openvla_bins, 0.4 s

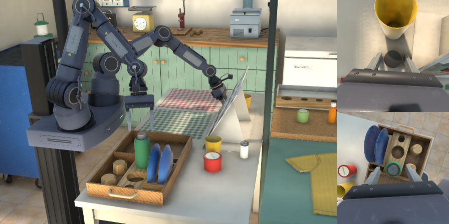R -105 57 1542, 6 100 -2, -100 6 -5, 72. L 324 -30 2195, 48 85 21, -27 38 -89, 64. Base. Camera 844, -4 -92 -38

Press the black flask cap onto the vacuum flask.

128 128 128 128 128 128 168 128 128 128 128 128 129 55 128 128 128
